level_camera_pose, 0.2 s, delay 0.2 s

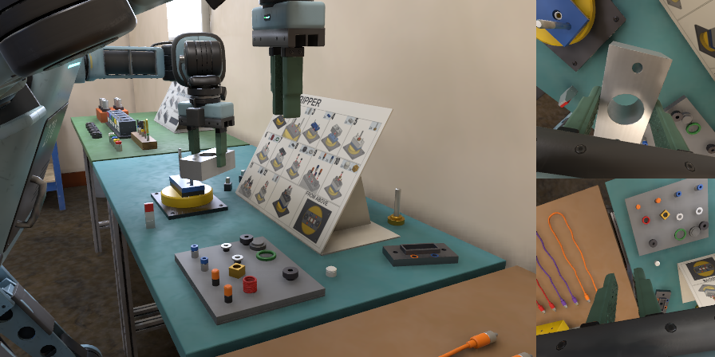R 22 75 587, 0 100 1, -38 -1 92, 22. L -129 233 957, 1 100 0, 87 -1 -50, 56. Base. Camera 381, 0 28 96, 100 1 0
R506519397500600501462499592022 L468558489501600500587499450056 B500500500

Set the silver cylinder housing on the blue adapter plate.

R505519397 L459552498501600500598499479046
